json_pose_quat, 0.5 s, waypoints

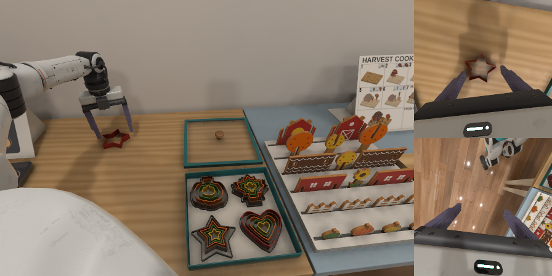R 300 -370 324, 0 0 -100, 56 83 0, 128. L 375 713 49, 0 0 -100, 88 -47 0, 104. Base. Head 40 40. Camera 135 55 527, 58 49 -64, 65 -76 0
{"right": {"position": [0.300, -0.370, 0.324], "rotation": [0.001, 0.295, 0.956, 0.000], "gripper": 0.128}, "left": {"position": [0.375, 0.713, 0.049], "rotation": [0.001, 0.856, 0.516, 0.000], "gripper": 0.104}, "base": [0.000, 0.000, 0.000], "head": [0.701, 0.699]}

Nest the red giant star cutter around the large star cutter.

{"left": {"position": [0.376, 0.714, 0.022], "rotation": [-0.002, 0.855, 0.519, -0.001]}, "head": [0.700, 0.699]}
